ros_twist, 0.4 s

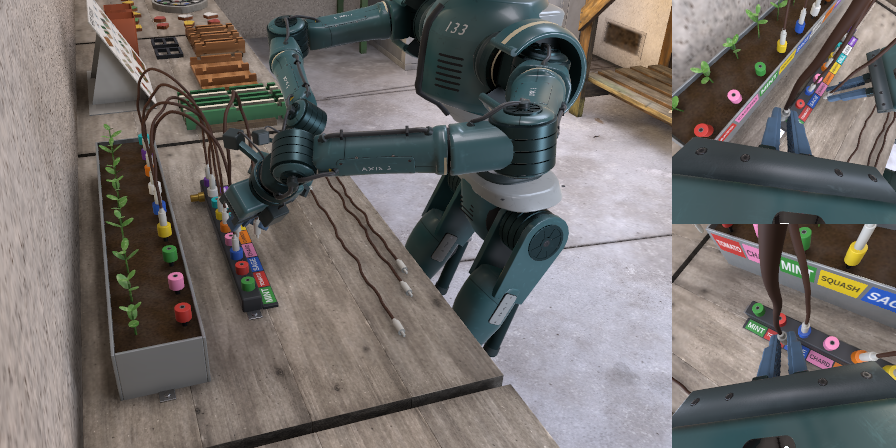R 516 114 105, 55 39 -74, 62 -79 5, 11. L 576 253 194, 29 -60 -75, -91 -42 -1, 10. Base. Camera 729 1196 744, -27 -82 -51, -95 31 0

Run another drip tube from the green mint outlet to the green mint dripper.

right_twist: {linear: {x: 0.065, y: 0.158, z: 0.015}, angular: {x: 0.13, y: -0.01, z: -0.30}}
right_gripper: {position: 0.000}
left_twist: {linear: {x: 0.186, y: -0.137, z: -0.016}, angular: {x: -0.12, y: 0.00, z: 0.10}}
left_gripper: {position: 0.000}
cmd_vel: {linear: {x: 0.000, y: 0.000}, angular: {z: 0.000}}
